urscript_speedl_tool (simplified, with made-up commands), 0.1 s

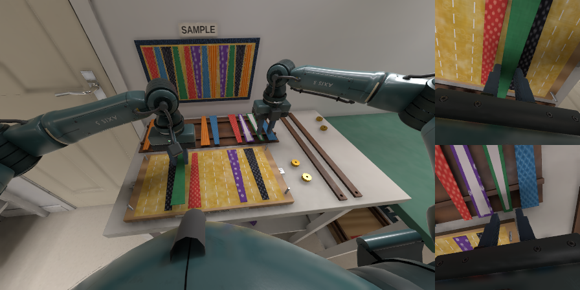R 179 354 432, 0 100 0, 99 0 11, 29. L -115 351 285, 0 100 0, -99 0 -12, 24. Base. Head -8 45. Camera 415, 0 71 71, 100 0 0

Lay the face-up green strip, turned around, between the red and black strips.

right: speedl(in_tool([0.053, -0.001, 0.117, 0.00, 0.00, 0.00]), a=5)
right: rq_move(187)
left: speedl(in_tool([-0.004, -0.001, 0.100, 0.00, 0.00, 0.03]), a=5)
left: rq_move(208)
set_base([0.000, 0.000, 0.00])
set_head([0.00, 0.00])
